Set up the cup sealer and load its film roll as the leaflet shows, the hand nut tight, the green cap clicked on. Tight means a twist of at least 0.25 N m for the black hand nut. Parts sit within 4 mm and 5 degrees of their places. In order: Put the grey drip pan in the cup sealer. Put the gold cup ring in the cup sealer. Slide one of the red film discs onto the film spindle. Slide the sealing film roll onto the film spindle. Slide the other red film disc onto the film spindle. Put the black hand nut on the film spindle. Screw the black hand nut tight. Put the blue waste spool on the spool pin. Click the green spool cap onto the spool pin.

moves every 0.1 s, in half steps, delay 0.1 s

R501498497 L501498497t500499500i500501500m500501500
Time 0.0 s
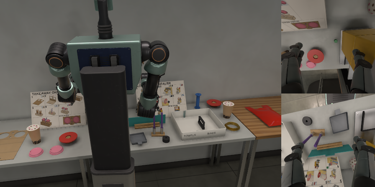C525 R505695600500600500400500500126t500425646i512574647m488574647e503651522 L382695635500600500600500500126t500575645i512426647m488426647e387641555

L500506488501506502500t500497501i500502501m500502501
L499520470501516502500t500492503i500507502m500507502
L498536445502530503500t500496501i500503501m500503501
L495548424503544505500t500493502i500506502m500506502
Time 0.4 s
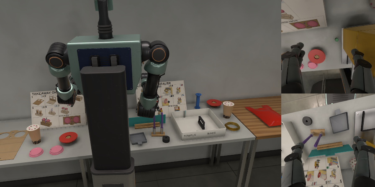C525 R505695600500600500400500500126t500425646i512574647m488574647e503651522 L382700629499600501599501488122t500569647i512431648m488431648e387645549

L495554408503554505500t500504498i500497499m500497499
L497552400501558506500
L501544395501558506500t500505498
L503538390501560506500
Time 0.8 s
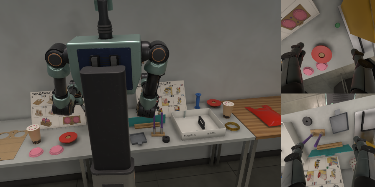C525 R505695600500600500400500500126t500425646i512574647m488574647e503651522 L381710611495600503588506453126t500572646i512429647m488429647e386650533

L505526393500560504500
L506520392499562505500
L509510393499560505500
L511502392499560505500
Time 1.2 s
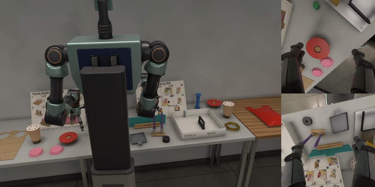C525 R505695600500600500400500500126t500425646i512574647m488574647e503651522 L382715588493600506559509419126t500573646i512428647m488428647e384651509

L514492397500560504500
L517486398500562504500
L518478399499560503500
L519470401499560503500
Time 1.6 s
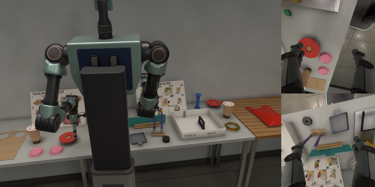C525 R505695600500600500400500500126t500425646i512574647m488574647e503651522 L386713564494599510512510401126t500573646i512428647m488428647e384643480

L520462407499560503500
L522456411499562503500
L524452419501558502500
L524448426501554502500
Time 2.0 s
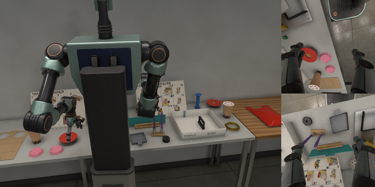C525 R505695600500600500400500500126t500425646i512574647m488574647e503651522 L390705547496599512472510405126t500573646i512428647m488428647e383633465

L521454441501544502500
L515464459500532500500
L508480479500518500500
L505492493500508500500
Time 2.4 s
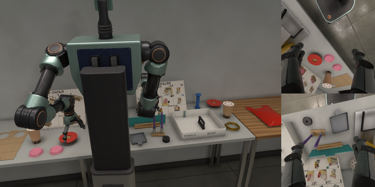C525 R506695600500600500400500500126t500425646i512574647m488574647e503651522 L394696536499599513445511417126t500573646i512428647m488428647e383619452

L502498499
hold
hold
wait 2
L501498497
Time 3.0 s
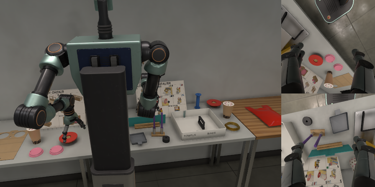C525 R505695600500600500400500500126t500425646i512574647m488574647e503651522 L394696535499599513444511418126t500573646i512428647m488428647e384618451

hold
hold
hold
B500497500
B501491500
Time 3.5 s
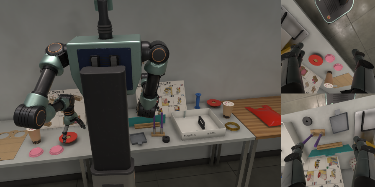C525 R505695600500600500400500500126t500425646i512574647m488574647e503651522 L394696535499599513444511418126t500573646i512428647m488428647e384618451

B503481500
B504471500
B505462499
B506454499
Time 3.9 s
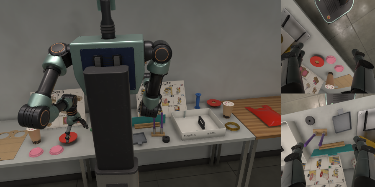C525 R514695601501600500400501500126t500425646i512574647m488574647e515651524 L402696536500599513444511418126t500573646i512428647m488428647e396618453

B506448499
L502500499 B507441500
B508437500
B509433499
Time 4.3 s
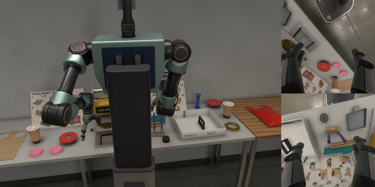C525 R538695604500600500400500500126t500425646i512574647m488574647e539651527 L427696539499599513444511418126t500573646i512428647m488428647e420618456

R503500501 B509431499
B508431499
B508431499
B508433499
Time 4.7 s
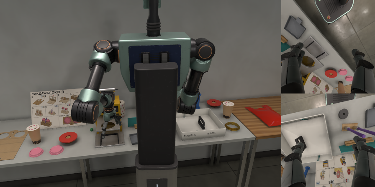C525 R568695608500600500400500500126t500425646i512574647m488574647e569651530 L457696543499599513444511418126t500573646i512428647m488428647e449618460

B508436499
B508441500
B507448500
B506454499
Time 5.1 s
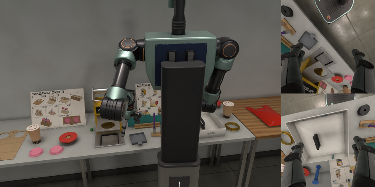C525 R595695611500600500400500500126t500425646i512574647m488574647e594651534 L484696546499599513443511418126t500573646i512428647m488428647e475618463

B505463499
B504471500
B502481500
B501490500
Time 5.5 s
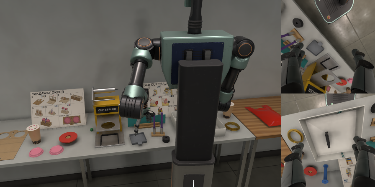C525 R610695613499600500400499501126t500425646i512574647m488574647e606651535 L498696549499599513443510418126t500573646i512428647m488428647e486618465

hold
hold
hold
hold
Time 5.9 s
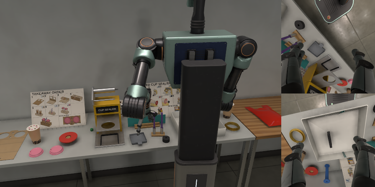C525 R611695613500600500400500501126t500425646i512574647m488574647e608651535 L500696549499599513443511418126t500573646i512428647m488428647e489618465

hold
hold
hold
hold
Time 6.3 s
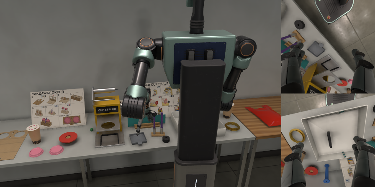C525 R612695613500600500400500501126t500425646i512574647m488574647e608651535 L500696549499599513443511418126t500573646i512428647m488428647e489618465

L498502501500502500500
L495514512502512503500
L491530528506524506500
L486548548508540509500
